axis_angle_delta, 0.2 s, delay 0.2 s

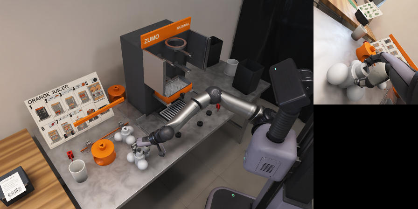R 614 129 812, 20 6 -98, 94 27 21, 39, tips 12 10 104, 20 61 105, 5 62 105, -8 34 54. Base. Camera 267 736 1775, 28 -68 -68, -92 -38 0

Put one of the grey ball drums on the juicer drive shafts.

position: 0.1 0.0 1.6; rotation: 0.07 -1.00 0.03 0.1; gripper: 1.5; thumb: 0.3 3.0 -0.7; index: -0.2 -1.6 -0.3; middle: -0.1 -1.5 -0.4; ring: 0.0 0.0 -0.4
base: 0.0 0.0 0.0
